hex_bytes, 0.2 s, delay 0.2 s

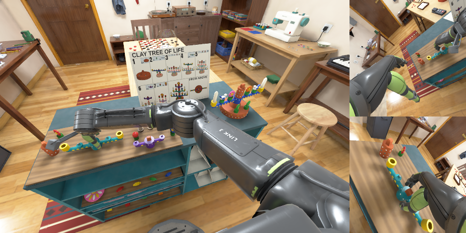R -339 493 337, 1 100 2, -74 0 67, 53, tips 15 13 124, 24 81 125, 7 82 125, -10 40 66, -21 39 60. L -484 269 139, 0 100 1, 30 1 -95, 96, tips 15 12 123, 21 -106 124, 4 -106 125, -13 -107 122, -28 -104 102. Base. Camera 533, 0 71 71, 100 0 0

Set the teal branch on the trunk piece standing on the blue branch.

8008008008008008008947FF8438008007C38008007C4801800800800800800800800800800800800800000800800800800800800800800800800800800800800800800800800
